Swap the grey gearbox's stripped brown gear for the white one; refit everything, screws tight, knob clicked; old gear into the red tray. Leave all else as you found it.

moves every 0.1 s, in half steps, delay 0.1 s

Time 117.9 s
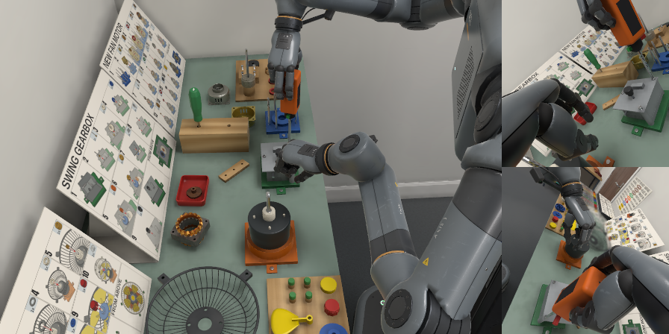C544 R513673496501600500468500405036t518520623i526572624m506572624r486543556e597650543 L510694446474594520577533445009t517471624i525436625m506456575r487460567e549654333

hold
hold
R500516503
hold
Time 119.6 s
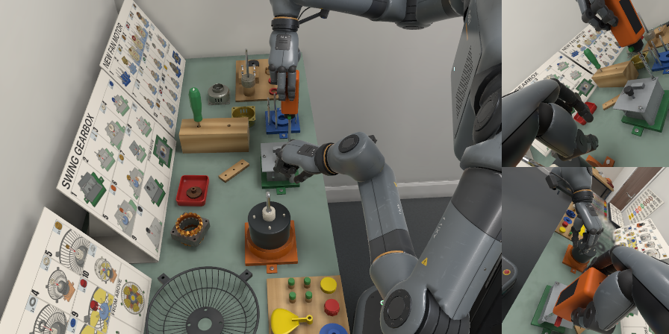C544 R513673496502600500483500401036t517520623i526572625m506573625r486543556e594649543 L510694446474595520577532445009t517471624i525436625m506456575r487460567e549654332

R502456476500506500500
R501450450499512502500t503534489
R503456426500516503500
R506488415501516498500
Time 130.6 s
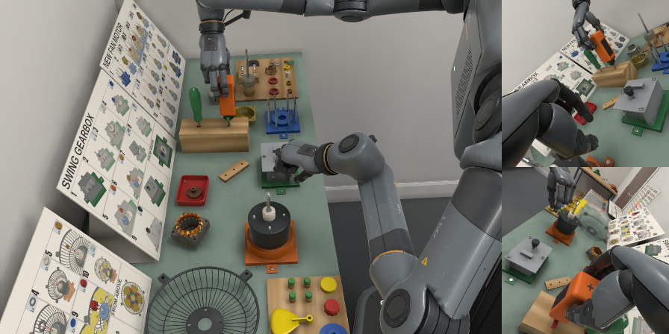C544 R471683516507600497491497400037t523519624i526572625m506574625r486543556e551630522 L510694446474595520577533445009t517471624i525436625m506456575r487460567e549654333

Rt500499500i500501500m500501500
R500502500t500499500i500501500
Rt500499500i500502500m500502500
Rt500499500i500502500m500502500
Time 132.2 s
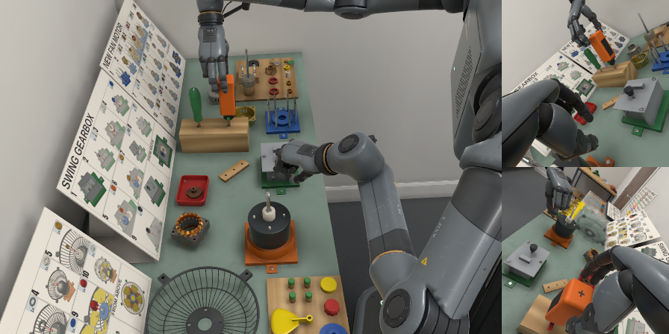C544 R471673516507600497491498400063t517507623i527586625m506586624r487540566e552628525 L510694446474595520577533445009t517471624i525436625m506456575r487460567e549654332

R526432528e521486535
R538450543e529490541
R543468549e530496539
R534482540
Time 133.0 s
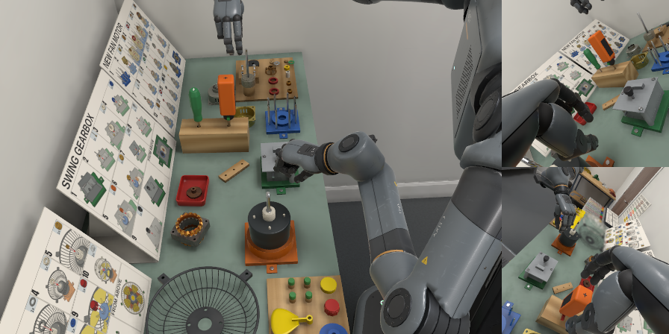C544 R482658528506600497491497400062t517508623i527586625m506586624r487540566e561626535 L510694446474595520577533445009t517471624i525436625m506456575r487460567e549654333

hold
hold
hold
hold
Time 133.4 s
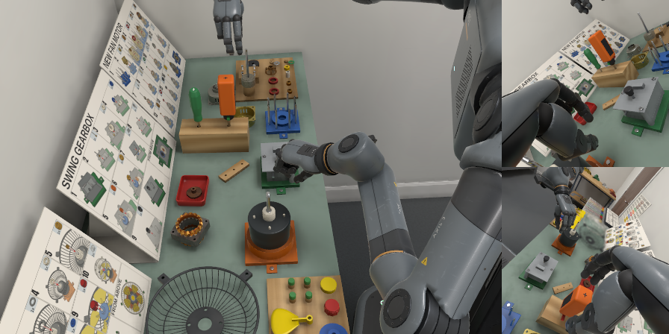C544 R482658528507600497491497400062t517508623i527586625m506586624r487540566e561626535 L510694446474595520577533445009t517471624i525436625m506456575r487460567e549654333

hold
hold
hold
hold
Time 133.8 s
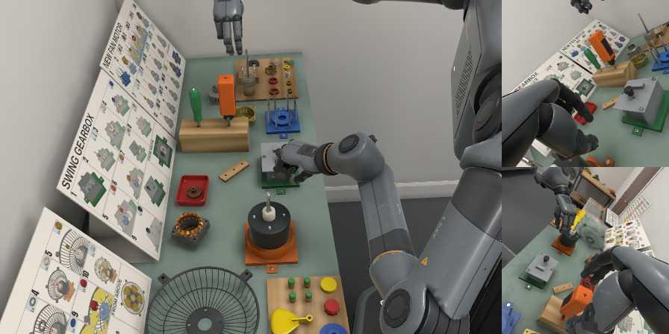C544 R482658528507600497491497400062t517508623i527586625m506586624r487540566e561626535 L510694446474595520577533445009t517471624i525436625m506456575r487460567e549654333

hold
hold
hold
hold
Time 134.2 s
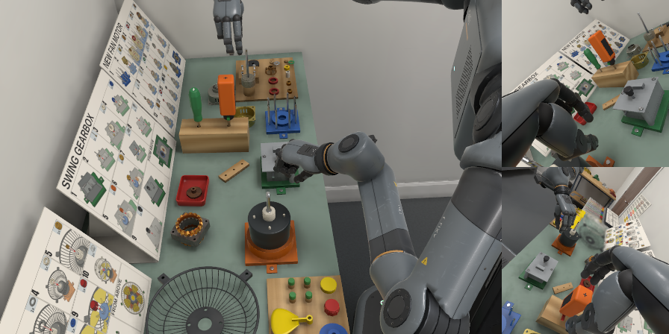C544 R482658528507600497491497400062t517508623i527586625m506586624r487540566e561626535 L510694446474595520577533445009t517471624i525436625m506456575r487460567e549654333

done
